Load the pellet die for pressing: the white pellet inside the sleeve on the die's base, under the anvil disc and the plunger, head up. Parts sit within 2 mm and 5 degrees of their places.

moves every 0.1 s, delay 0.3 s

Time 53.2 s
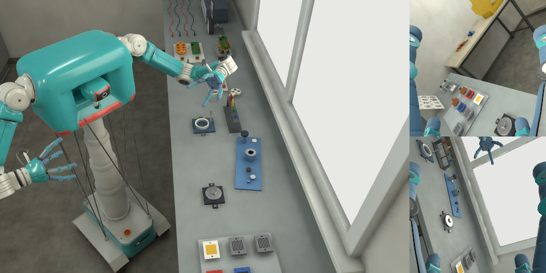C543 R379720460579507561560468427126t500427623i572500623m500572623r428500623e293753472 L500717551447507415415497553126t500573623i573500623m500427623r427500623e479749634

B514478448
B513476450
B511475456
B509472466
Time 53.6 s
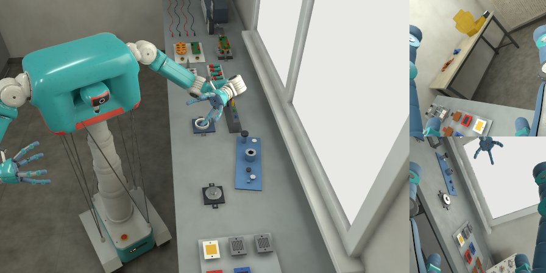C543 R360720455590507543543468416126t500427623i572500623m500572623r428500623e278753485 L497717518431507428428497569126t500573623i573500623m500427623r427500623e494749604

B506471478
R500499500 L500499501 B504469490
B501468502
R500498501
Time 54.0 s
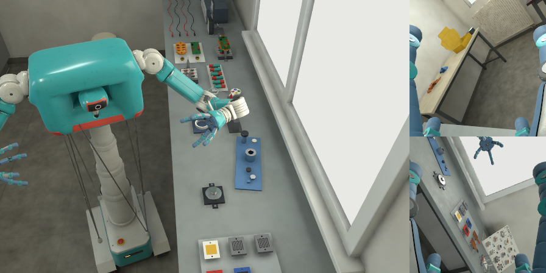C543 R342720454596507525526468409126t500427623i572500623m500572623r428500623e268753498 L489717490418507443442497582126t500573623i573500623m500427623r427500623e503749575

R500498502 L500498504
hold
hold
hold
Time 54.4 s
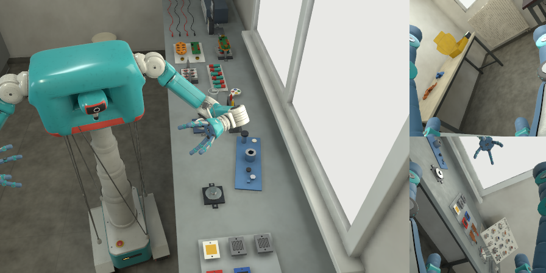C543 R339720452597507522523468408126t500427623i572500623m500572623r428500623e268753499 L488717482416508446446497584126t500573623i573500623m500427623r427500623e504749569

hold
hold
hold
Li501500500r499500500 B500500500
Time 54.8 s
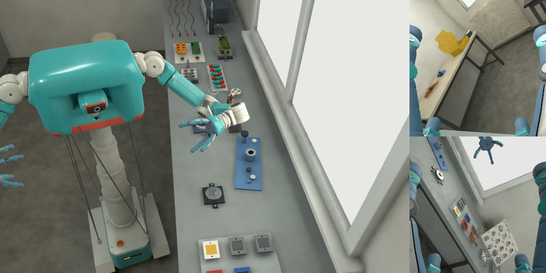C543 R341720452597507523524468409126t500427623i572500623m500572623r428500623e268753498 L489717485417508445444497583126t500573623i573500623m500427623r427500623e504749570

Li507500497r493500497
Li513500493r487500493
R497499503 L498498500i519500488r481500488
L496497502
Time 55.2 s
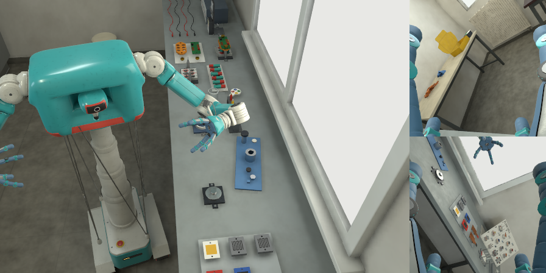C543 R342720452597507524525468409126t500427623i572500623m500572623r428500623e269753497 L489716486418507444444497583126t500573623i573500623m500427623r427500623e504749570

L498499501i512500491r488500491
R501499498 L501500500i507500495r493500494
R501499499
L500498502
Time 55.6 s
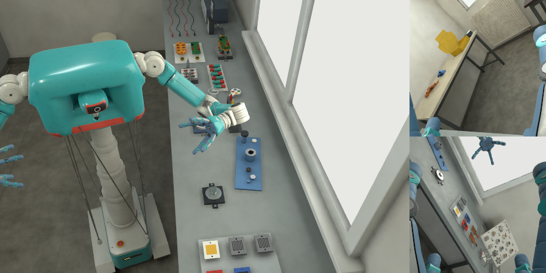C543 R341720452597507524524468409126t500427623i572500623m500572623r428500623e268753498 L489717485417507444444497583126t500573623i587500616m500427623r413500616e504749570

R500498502 L502497506501500499500t500493500m500508500
L507497511503501497500t500488500m500512500
R501499499 L513497519505502494500t500488500m500512500
L519496530508503491500t500491499m500511499
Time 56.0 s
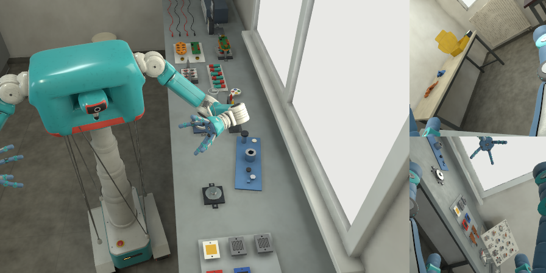C543 R341720452597507523524468408126t500427623i572500623m500572623r428500623e268753499 L489717485417507445444497583126t500573623i596500609m500427623r404500608e504749570

L523496538510502488500t500493500m500511500
L525497543510502486500t500495500m500511500
L526499545509502485500t500495500m500512500
L526502544509500484500t500494500m500512498
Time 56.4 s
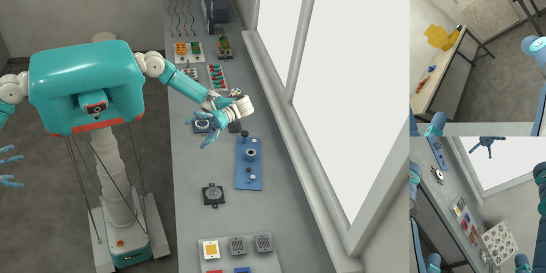C543 R341720452597507523524468408126t500427623i572500623m500572623r428500623e268753498 L494716493417519448446495584106t500560623i596500609m500441623r404500608e509744575

L525506544508499483500t500493500m500512495e508472541
L524509544507499483500t500492500m500512491e504474543
L524511544507498483500t500492500m500513490e499478542
L524514543506496483500t500492497m500512492e495480542
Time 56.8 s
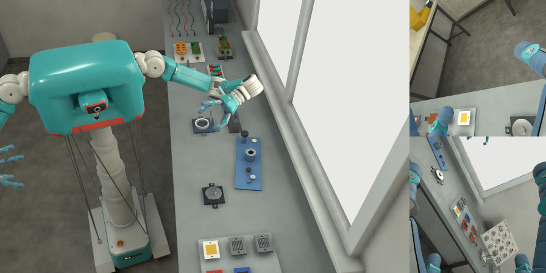C543 R341720452597507523524468409126t500427623i572500623m500572623r428500623e268753498 L506717512423544453446495584085t500553623i596500609m500454623r404500608e515733589

L523517541506495484500t500491495m500509496e491483542
L522520540506495484500t500490491m500503498e488487539
L522523539506494484500t500488490m500503499e485496534
L523527537507492485500t500489493m500502500e483503529
